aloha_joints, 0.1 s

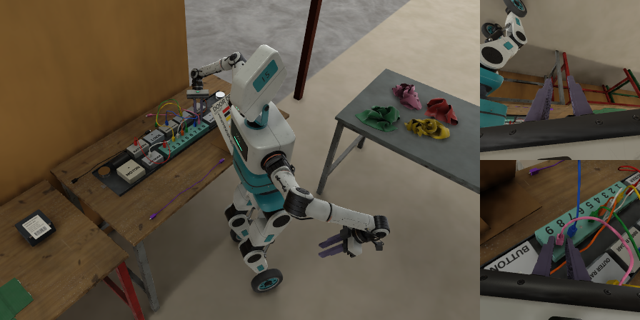R joints 60 114 -99 81 -29 82 50, 184 -537 67, 18 68 -71, 97 -26 0, 22. L joints 149 53 52 96 55 109 -7, -1 555 226, 50 -30 -81, 52 85 0, 31. Torso joints 376. Base. Camera 623 1131 1496, -28 -64 -72, -93 35 5
[2.608, 0.929, 0.911, 1.672, 0.960, 1.903, -0.130, 0.24, 1.046, 1.993, -1.725, 1.410, -0.512, 1.439, 0.870, 0.17, 0.376, 0.000, 0.000, 0.000]

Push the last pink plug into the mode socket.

[2.608, 0.928, 0.912, 1.673, 0.960, 1.902, -0.130, 0.24, 1.027, 1.992, -1.645, 1.280, -0.518, 1.583, 0.862, 0.24, 0.376, 0.000, 0.000, 0.000]
